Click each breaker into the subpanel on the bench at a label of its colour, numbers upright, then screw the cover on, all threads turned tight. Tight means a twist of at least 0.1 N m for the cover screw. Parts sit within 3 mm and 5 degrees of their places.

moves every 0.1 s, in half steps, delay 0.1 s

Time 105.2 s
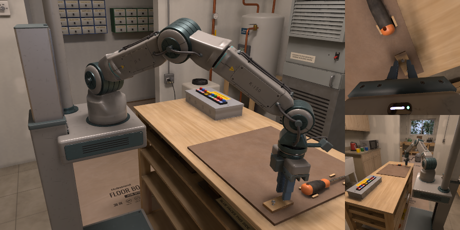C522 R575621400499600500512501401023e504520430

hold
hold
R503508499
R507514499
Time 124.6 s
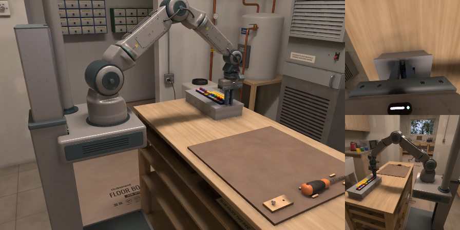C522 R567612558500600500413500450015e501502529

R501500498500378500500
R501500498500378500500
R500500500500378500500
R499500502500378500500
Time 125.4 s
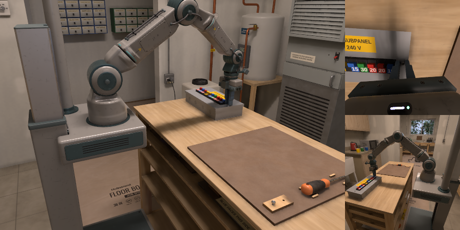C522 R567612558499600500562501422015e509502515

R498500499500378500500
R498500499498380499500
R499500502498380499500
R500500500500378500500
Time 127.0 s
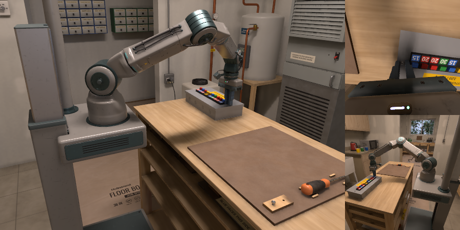C522 R567612559499600500439499579015e523516491

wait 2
R502502501
R502504501
R500504500500500500485
hold
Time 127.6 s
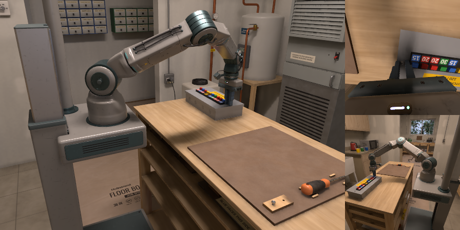C522 R567612559499600500439499579014e523517491

hold
hold
R498500499500508500500
R498500499500548500500
R498502499500594500500
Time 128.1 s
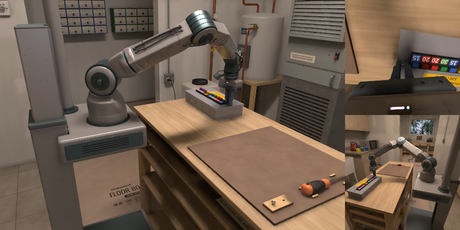C522 R567612559500600501441499580010e523516491

R498502499499620502500e487480523
R498502499499624502500
R499502502501624503500
R499502502500626500500
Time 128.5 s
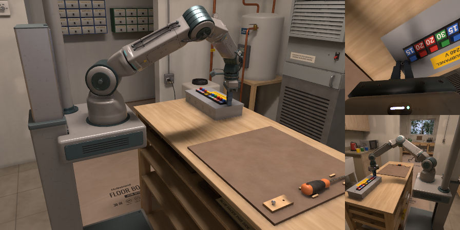C522 R567612558500600500509500600010e521512495

R499502502500626500500
R499502502500626500500
R500502504502624501500
R500502504502624501500
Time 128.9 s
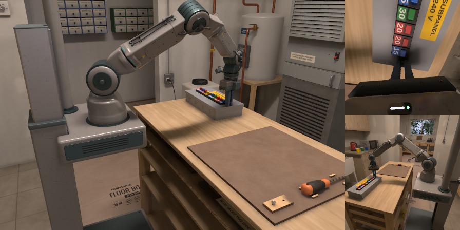C522 R567612558500600500588500547010e516507503

R502502505502624501500
R502502505500626500500
R503502504500626500500
R504502505500624500500e484492530
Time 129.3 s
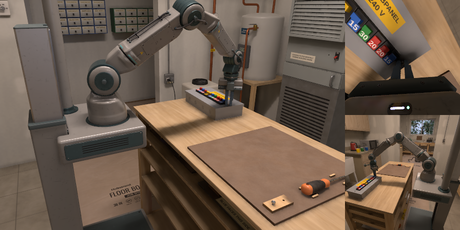C522 R567612558499600500596501473010e513504509

R504502505503624499500
R504502505501626498500
R504502505501626498500
R505502503501624498500
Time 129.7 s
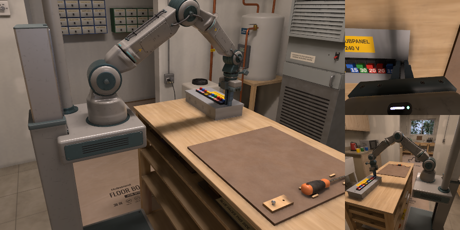C522 R566612558499600500541500409010e509503515

R505502503501624498500
R505502503500624500500
R506502501500626500500
R504502500500626500500
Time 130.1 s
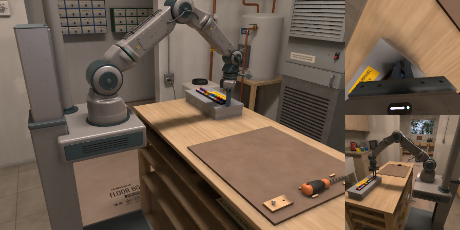C522 R566613558499600500448499415010e504502525

R504502500501626498500
R504502500500624500500
R503502499500624500500
R503504499500624500500
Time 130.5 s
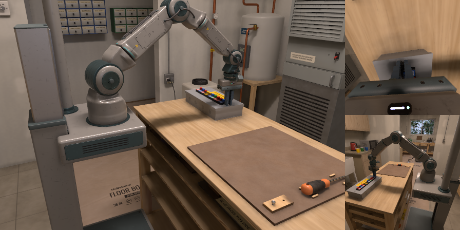C522 R567613558499600501403499475010e501503530

R503504499500626500500
R501504498499624502500
R501504498499624502500
R501504498499616502500e486514529
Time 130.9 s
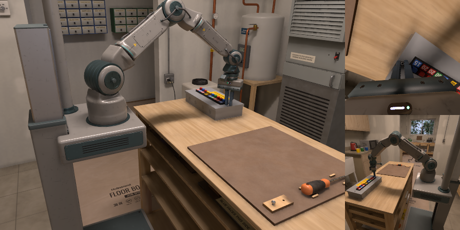C522 R567613558499600501419499558010e497505538

R500504500500576500500
R500504500500532500500
hold
hold
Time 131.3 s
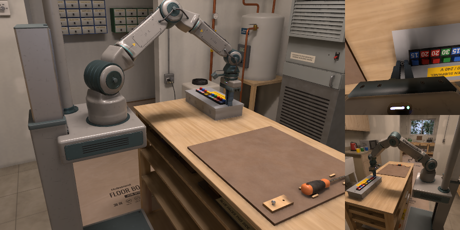C522 R567613558500600501462499592010e495506542

R500504500499498502510
R500504500499498502505
hold
hold
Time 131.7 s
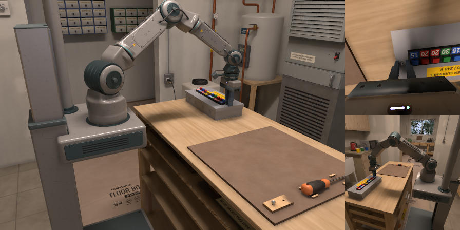C522 R567613558499600500462500593015e495507542

hold
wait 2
R500500500500488500500
R500496500501470498500
R500494500501434498500
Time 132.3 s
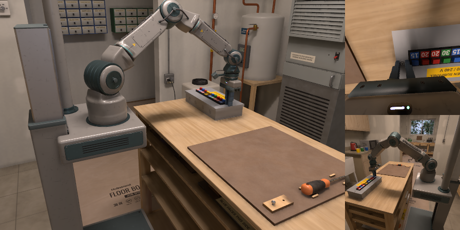C522 R567613558499600500458500591015e495507542

R501494498500400500500
R500498500500382500500
R500500500501378498500
R500500500501378498500
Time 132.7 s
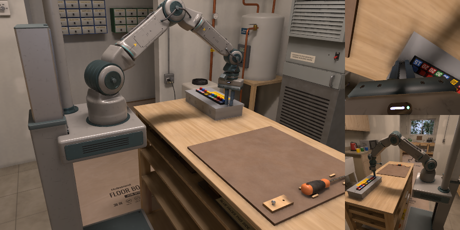C522 R567612558499600501406499533015e498503535

R500500500498378499500
R502500501498378499500
R500498500500378500500
R499498497501378498500
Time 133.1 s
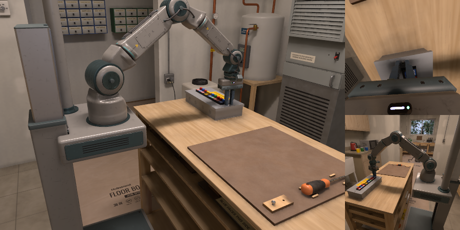C522 R567612558499600500414499450015e502502528

R501500498501378498500
R499500502500378500500
R499500502498378499500e522502460
R500500500498378499500
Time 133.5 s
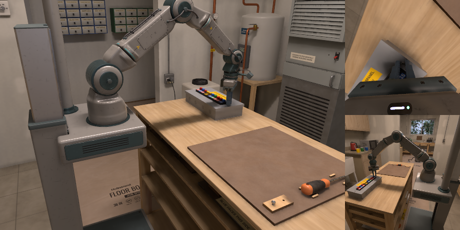C522 R567612558500600500471500404015e505501523

R499500497500378500500
R500500500500378500500
R500500500500380500500
R500500500498378499500
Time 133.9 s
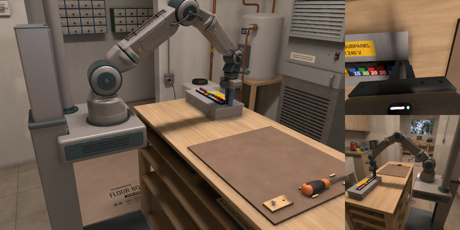C522 R567612558499600500554501416015e509502515

R500500500498378499500
R498500499500378500500
R500500500500378500500
R500500500500378500500
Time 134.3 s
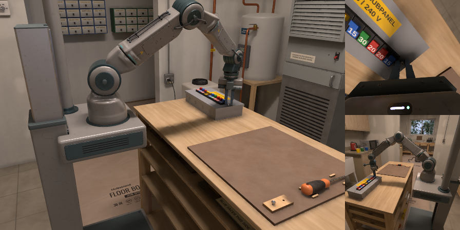C522 R567612558499600500599501485015e513504509

R500500500500378500500
R500500500501378498500
R500500500501378498500
R498500499498378499500e519522465
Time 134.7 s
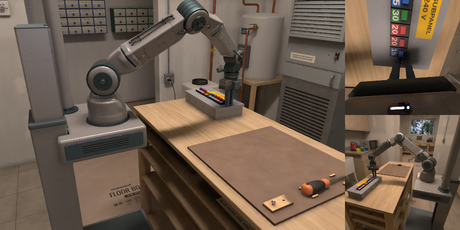C522 R567612558500600501575500566015e516507502

R500500500498378499500
R500500500500380500500
R500500500500380500500
R500502500500378500500
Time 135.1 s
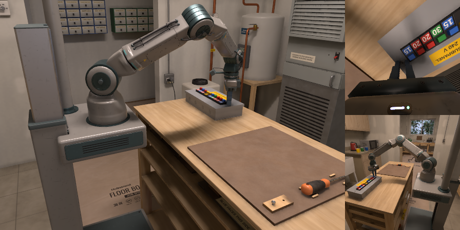C522 R567612558499600500500500600015e520512496

R500500500500386500500
R500500500500426500500
R500500500500470500500
R500500500500494500500
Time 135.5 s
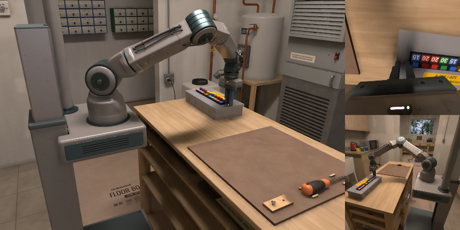C522 R567611559499600500440500580015e523516491

R500500500
hold
hold
R498504499
R497506496
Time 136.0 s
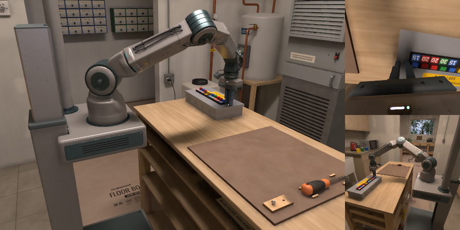C522 R567612559499600500439500579015e523516491

R499506497
R501504498500500500486
hold
hold
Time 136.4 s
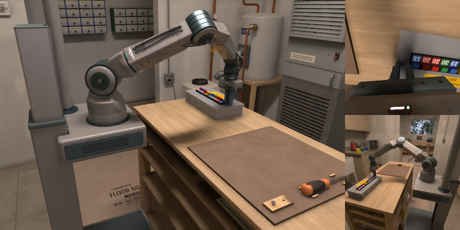C522 R567613558499600500439499579010e523516491

R500502500
R500502500500508500500
R500502500500548500500
R500502500500594500500e491484516
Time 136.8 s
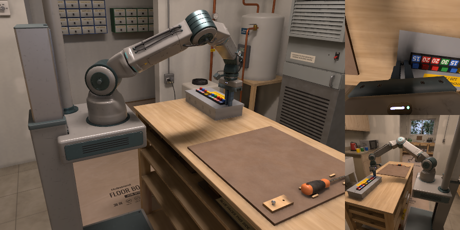C522 R567613558499600500443499582010e523516491

R500502500500620500500
R500502500500624500500
R500502500500624500500
R500502500500624500500
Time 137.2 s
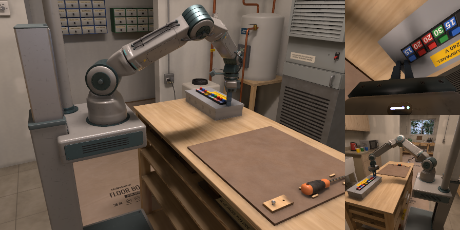C522 R567613558499600500521500598010e521512495

R500502500500624500500
R500502500500624500500
R500502500500624500500
R500502500502624501500
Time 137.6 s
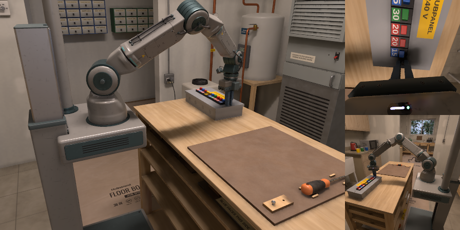C522 R567613558499600500588501547010e517508502

R500504500502624501500
R502504501500626500500e484490530
R502504501500626500500
R502504501500624500500
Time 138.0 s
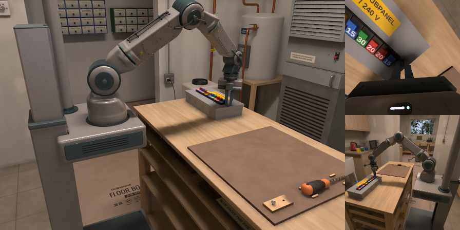C522 R567613558499600500593501462010e513504509

R502504501500624500500
R502504501502624501500
R502504501502624501500
R503504499502624501500
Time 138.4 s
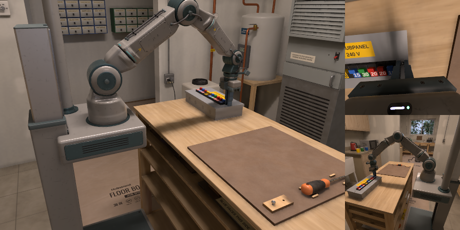C522 R567613558499600500531501405010e509502516

R503504499500624500500
R503504499500624500500
R503504499500624500500
R503506499500624500500
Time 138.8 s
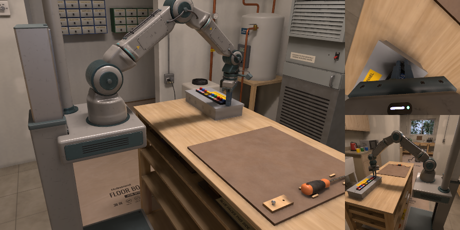C522 R567613558500600500447500415010e505502523

R503506499502624501500
R503506499502624501500
R501506498500624500500
R501506498499624502500
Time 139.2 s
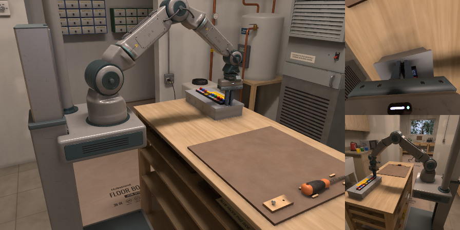C522 R567613558500600501400500497010e500503532

R501506498499624502500
R501506498499624502500e487514532
R501506498499626502500
R501508498500618500500
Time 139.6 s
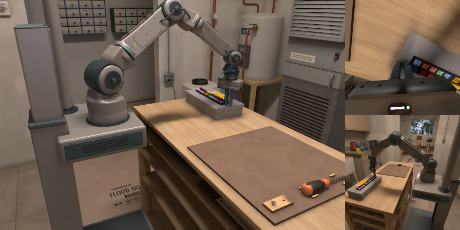C522 R567613558499600500425499566010e497505538

R501508498500576500500
R501508498500532500500
hold
hold
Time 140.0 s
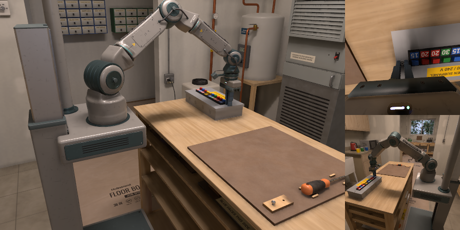C522 R567613558500600501462499593009e495506542

R499508497499500502510
R499508497499500502505
hold
hold
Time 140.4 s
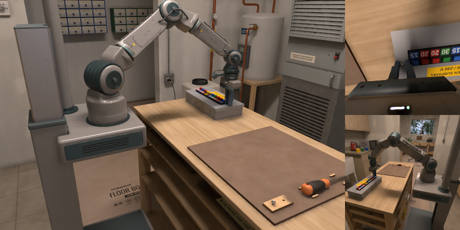C522 R567613558500600501463499593014e495506542

R498504499
R498482499
R498462492500496500508
R499458461500482500500
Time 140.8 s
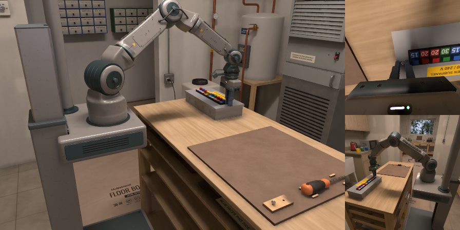C522 R567610557499600500463499593014e494506542

R498474421500468500500
R499488385500456500500
R498496367500450500500
R497500359500446500500
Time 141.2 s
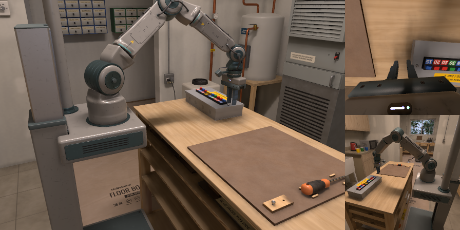C522 R567605540500600501442499581022e494498533

R499500356500446500500
R499500356498446499500
R497500357498446499500
R497500359500446500500
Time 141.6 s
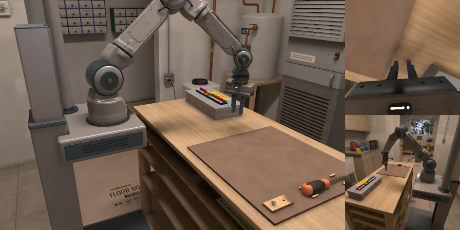C522 R567606511500600500416500554022e498492517

R498500358500446500500
R499500356498446499500
R497502357498446499500
R496502358500444500500
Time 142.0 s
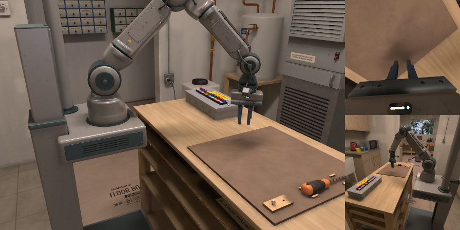C522 R568606483500600500402500519022e502489500

R498500358500444500500
R499500356498446499500
R497500357498446499500e504514406
R496500358499446502500e503518403
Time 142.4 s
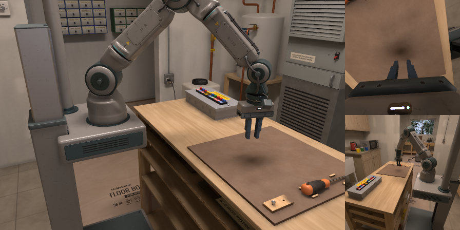C522 R568606454500600501402500481022e504490481

R497498357499446502500e501524407
R497500359498446499500
R497502359498446499500
R497502359500446500500
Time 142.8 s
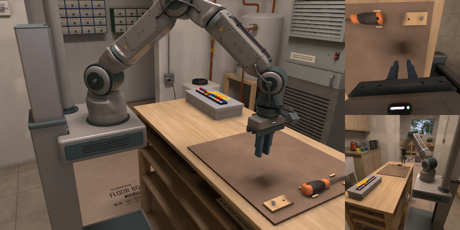C522 R568606425499600500416500445022e505495462

R499508365500446500500
R498524387500454500500
R498544417498466499500
R499560452498482499500
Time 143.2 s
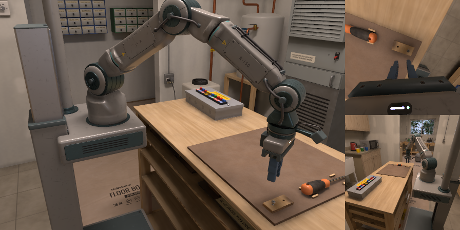C522 R568611398499600501441500419022e506508442

R501562478
R501548494
R500528500
R500512500
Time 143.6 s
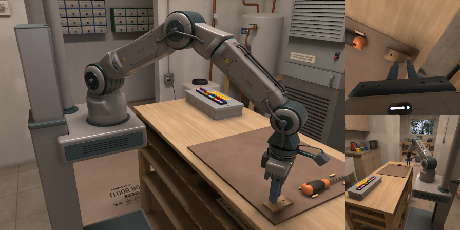C522 R568620395499600500444500417022e508514439

hold
hold
hold
R498508499
R498516499
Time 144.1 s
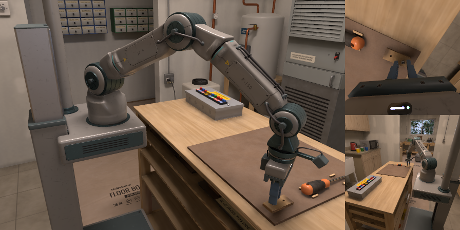C522 R568621395500600500444500417022e508515439

R497518501
R500512500
hold
hold
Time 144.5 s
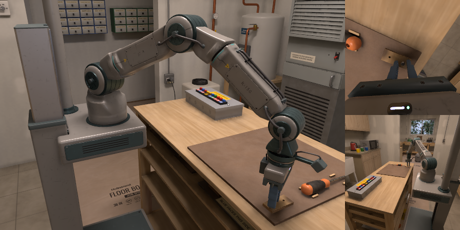C522 R567624395500600500444500417022e509516438

hold
R499500502500498500478
hold
R500500500500500500500
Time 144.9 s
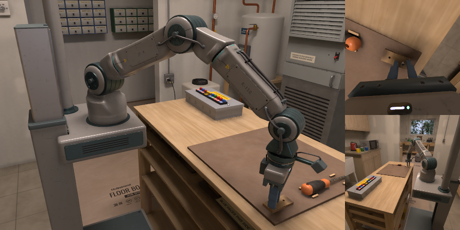C522 R568624395500600500444500417021e509516438

hold
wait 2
R500480500
R500456500
R499426502
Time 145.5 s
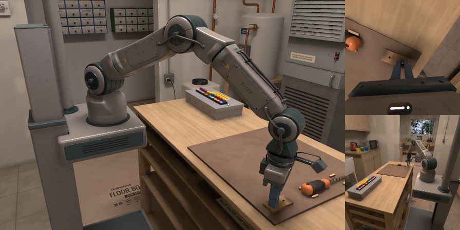C522 R568623395499600500444500417010e508516438

R498412508500496500500
R496416537500478500500
R492436573502456501500
R489464612500434500500
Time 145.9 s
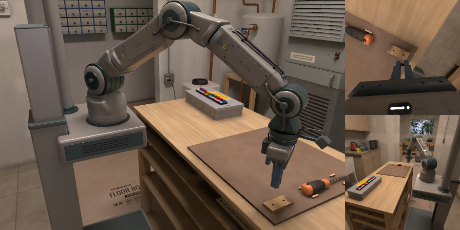C522 R567607397500600500449500414010e504506442

R486486634500420500500
R485498644499414502500
R485500644499414502500
R485500644500414500500
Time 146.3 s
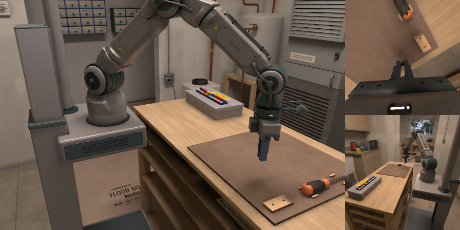C522 R564603426500600500506500400010e497491455

R485500644502414501500e479468534
R485500644502414501500
R485500644500414500500
R484500646500414500500
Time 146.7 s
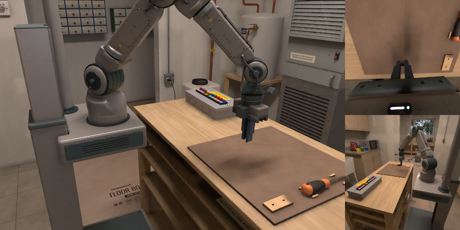C522 R560603452500600500556500417010e494486460

R484500646500414500500
R485500644502414501500
R485500644500414500500
R485498644500414500500
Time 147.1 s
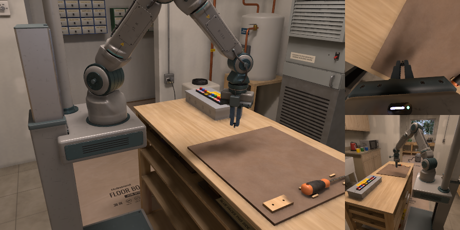C522 R556603481500600500594500465010e493483469

R485500644500414500500
R485500644502414501500
R485500644500414500500
R485498644500414500500
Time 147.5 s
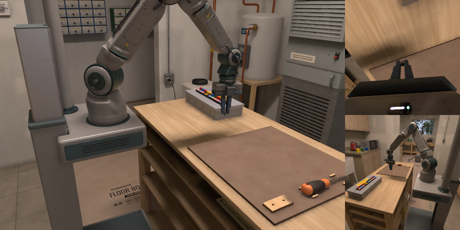C522 R552603510499600500597500526010e497484477

R485498644500414500500e537530541
R485500644502414501500
R485500644503414499500
R484500646501414498500
